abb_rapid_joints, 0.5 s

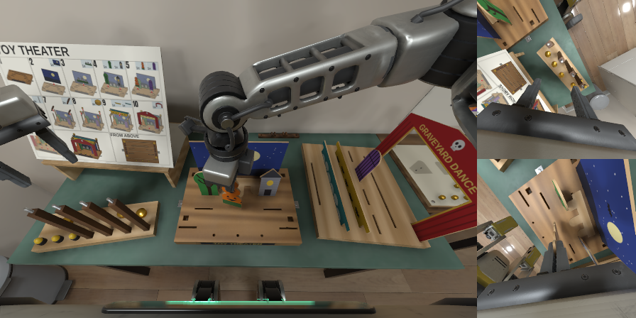R joints 99 11 -103 112 -85 77 27, 312 18 187, -1 -1 -100, 96 -29 -1, 3. L joints 144 87 -127 132 -77 100 -89, 289 330 286, 0 0 -100, -71 70 0, 60. Torso joints 426. Base. Head 0 52. Camera 115 0 532, 61 0 -79, 0 -100 0
T_ROB_R: MoveAbsJ [98.9,10.9,-102.6,112.3,-85.2,77.2,26.6], vmax, fine, tool0;
T_ROB_R: g_MoveTo 3.2;
T_ROB_L: MoveAbsJ [143.9,86.9,-127.5,132.4,-77.0,100.5,-89.1], vmax, fine, tool0;
T_ROB_L: g_MoveTo 59.5;
Set_torso [426.2];
Set_base [0.0,0.0,0.0];
Set_head [0.1,52.1];

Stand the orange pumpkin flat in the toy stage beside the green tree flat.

T_ROB_R: MoveAbsJ [93.6,-4.7,-103.3,95.4,-87.7,76.3,10.4], vmax, fine, tool0;
T_ROB_R: g_MoveTo 0.0;
T_ROB_L: MoveAbsJ [144.0,86.9,-127.5,132.4,-76.9,100.4,-89.0], vmax, fine, tool0;
Set_head [0.0,52.0];
